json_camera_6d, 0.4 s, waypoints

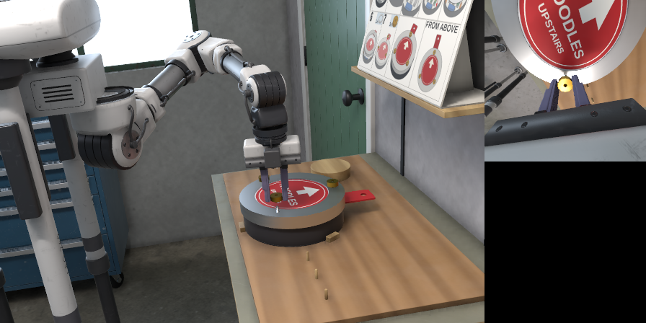R 71 69 1043, 11 93 35, 99 -8 -8, 25. Base. Camera 564, -10 -93 -35
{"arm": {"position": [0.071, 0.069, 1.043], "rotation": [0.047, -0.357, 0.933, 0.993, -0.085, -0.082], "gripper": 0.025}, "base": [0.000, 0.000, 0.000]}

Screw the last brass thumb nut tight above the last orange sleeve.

{"arm": {"position": [0.074, 0.083, 1.048], "rotation": [0.046, -0.359, 0.932, 0.994, -0.078, -0.079], "gripper": 0.001}, "base": [0.000, 0.000, 0.000]}
